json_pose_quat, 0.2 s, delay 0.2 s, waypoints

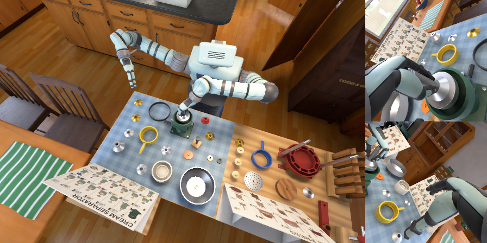R 498 -355 321, 28 20 -94, 77 54 34, 81, tips 13 -10 103, 18 89 104, 3 90 105. L 518 -72 203, 3 -2 -100, -83 56 -4, 7, tips 14 -28 104, 21 -48 106, 5 -47 105. Base. Camera 962 53 970, -45 -13 -88, -33 94 3
{"right": {"position": [0.498, -0.355, 0.321], "rotation": [0.079, 0.453, 0.874, 0.154], "gripper": 0.081, "thumb": [0.013, -0.010, 0.103], "index": [0.018, 0.089, 0.104], "middle": [0.003, 0.090, 0.105]}, "left": {"position": [0.518, -0.072, 0.203], "rotation": [0.006, -0.471, 0.882, -0.017], "gripper": 0.007, "thumb": [0.014, -0.028, 0.104], "index": [0.021, -0.048, 0.106], "middle": [0.005, -0.047, 0.105]}, "base": [0.000, 0.000, 0.000]}

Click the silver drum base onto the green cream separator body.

{"right": {"rotation": [0.078, 0.454, 0.874, 0.155]}, "left": {"position": [0.518, -0.072, 0.193], "rotation": [0.005, -0.471, 0.882, -0.015], "gripper": 0.000, "thumb": [0.016, -0.045, 0.098], "index": [0.018, -0.035, 0.101], "middle": [0.005, -0.040, 0.101]}}
